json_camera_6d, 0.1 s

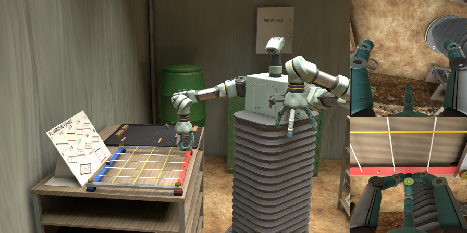R 47 165 1903, 2 97 26, 62 -21 76, 17, tips 0 -16 146, 15 9 146, -14 8 146. L 462 48 1410, 2 97 26, -55 -20 81, 142, tips 0 82 147, 71 -41 147, -71 -41 147. Base. Camera 743, -2 -97 -26
{"right": {"position": [0.047, 0.165, 1.903], "rotation": [-0.786, -0.142, 0.602, 0.618, -0.213, 0.757], "gripper": 0.017, "thumb": [0.000, -0.016, 0.146], "index": [0.015, 0.009, 0.146], "middle": [-0.014, 0.008, 0.146]}, "left": {"position": [0.462, 0.048, 1.410], "rotation": [-0.833, 0.158, -0.529, -0.552, -0.204, 0.808], "gripper": 0.142, "thumb": [0.000, 0.082, 0.147], "index": [0.071, -0.041, 0.147], "middle": [-0.071, -0.041, 0.147]}, "base": [0.000, 0.000, 0.000]}

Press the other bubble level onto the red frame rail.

{"right": {"position": [0.047, 0.188, 1.837], "rotation": [-0.786, -0.142, 0.601, 0.618, -0.207, 0.759], "gripper": 0.003, "thumb": [0.000, 0.003, 0.135], "index": [-0.010, -0.006, 0.129], "middle": [0.011, -0.004, 0.130]}, "left": {"position": [0.462, 0.048, 1.410], "rotation": [-0.833, 0.158, -0.529, -0.552, -0.205, 0.808], "gripper": 0.142, "thumb": [0.000, 0.082, 0.147], "index": [0.071, -0.041, 0.147], "middle": [-0.071, -0.041, 0.147]}, "base": [0.000, 0.000, 0.000]}
